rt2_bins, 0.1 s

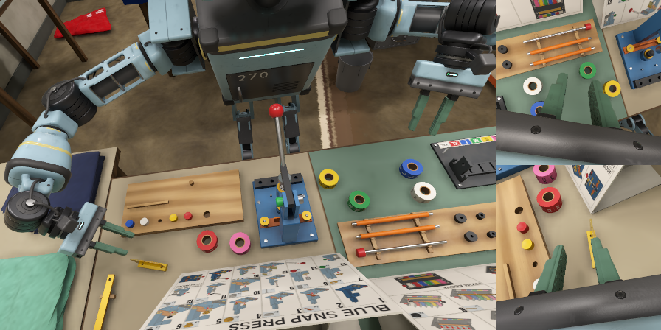R 556 -422 118, 21 69 -69, 97 -23 6, 32. L 448 274 282, 46 -24 -85, -46 -89 0, 28. Base. Camera 771 -84 734, -54 -2 -84, 10 99 -9

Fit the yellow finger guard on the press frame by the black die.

0 131 122 123 129 132 125 180 128 128 128 128 128 128 190 128 128 128
